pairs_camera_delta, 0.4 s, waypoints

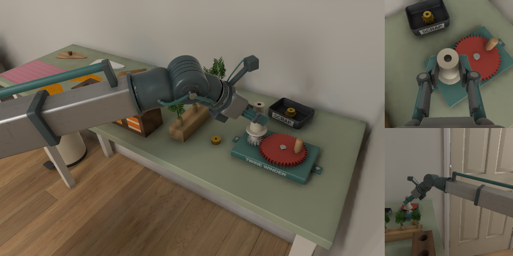R 158 -31 630, 74 26 62, 41 55 -73, 29. Base. Camera 492, -7 -77 -63

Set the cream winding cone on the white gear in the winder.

position x=+1 y=+12 z=+10 rotation rx=+0.0 ry=+0.2 rz=+0.4 grip=-8 | base forward=-1 left=+0 turn_left=+0.0
